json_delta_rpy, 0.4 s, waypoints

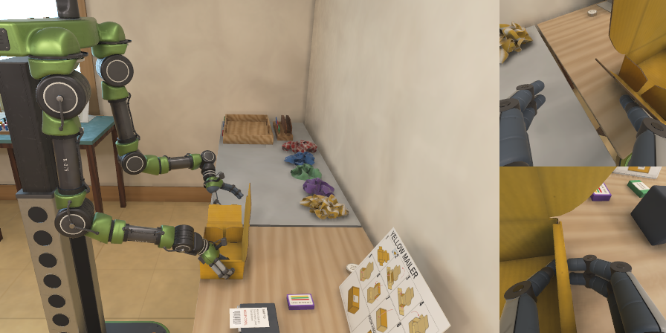R 533 -149 853, 70 -27 -66, -15 -96 22, 11, tips 0 -41 148, 12 -12 126, -12 -14 129. L 526 256 934, 71 -35 -61, -55 -82 -16, 111, tips 0 65 146, 12 -64 146, -12 -64 147. Base. Camera 535 -1234 1739, 4 92 -39, 100 -3 3

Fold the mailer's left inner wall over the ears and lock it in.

{"right": {"position": {"x": 1.7, "y": -1.5, "z": -5.2}, "rotation": {"roll": -1.1, "pitch": -1.4, "yaw": -0.5}, "grip": 0.00, "thumb": {"thumb_x": 0.0, "thumb_y": 9.8, "thumb_z": -1.3}, "index": {"index_x": 0.0, "index_y": -5.1, "index_z": -4.3}, "middle": {"middle_x": 0.0, "middle_y": -3.6, "middle_z": -2.4}}, "left": {"position": {"x": -11.7, "y": -29.3, "z": 14.8}, "rotation": {"roll": -1.2, "pitch": 14.6, "yaw": 10.8}, "grip": 0.89, "thumb": {"thumb_x": 0.0, "thumb_y": 0.8, "thumb_z": 0.1}, "index": {"index_x": 0.0, "index_y": -0.3, "index_z": -0.1}, "middle": {"middle_x": 0.0, "middle_y": -0.3, "middle_z": -0.1}}, "base": {"forward": 0.0, "left": -0.1, "turn_left": 0.0}}
